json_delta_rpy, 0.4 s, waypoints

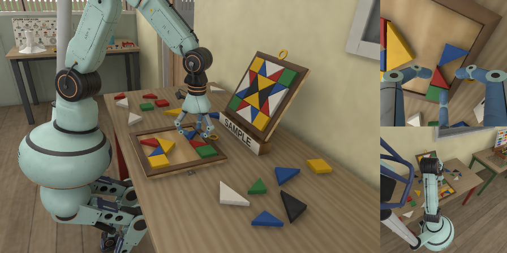R 305 -282 872, 0 -1 -100, 99 -17 0, 49, tips 0 -33 134, 28 16 134, -28 16 133. Base. Camera -36 -1009 1323, 36 81 -47, 92 -39 2

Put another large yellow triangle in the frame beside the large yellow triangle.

{"arm": {"position": {"x": 19.4, "y": 158.0, "z": 2.9}, "rotation": {"roll": 0.3, "pitch": 0.0, "yaw": 27.0}, "thumb": {"thumb_x": 0.0, "thumb_y": -0.2, "thumb_z": 0.0}, "index": {"index_x": 0.4, "index_y": -0.2, "index_z": -0.1}, "middle": {"middle_x": -0.3, "middle_y": 0.3, "middle_z": 0.1}}}
